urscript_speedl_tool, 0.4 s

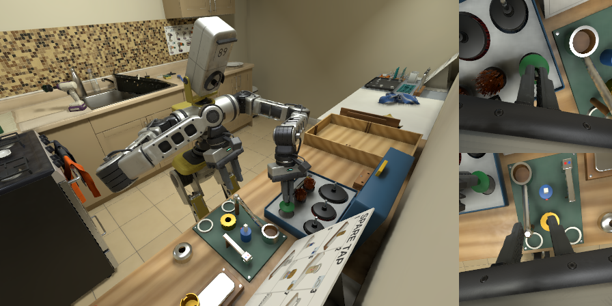R -11 424 493, 26 94 -23, -66 0 -75, 35. L 160 518 510, 5 96 -28, -98 0 -18, 6. Base. Camera 622, -3 55 84, 100 6 0

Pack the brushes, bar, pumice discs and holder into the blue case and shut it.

speedl(in_tool([0.000, 0.000, 0.000, 0.00, 0.00, 0.00]), a=5) # right
rq_move(173) # right
speedl(in_tool([-0.013, -0.002, 0.050, 0.00, 0.00, 0.00]), a=5) # left
rq_move(255) # left
set_base([0.000, 0.000, 0.000])
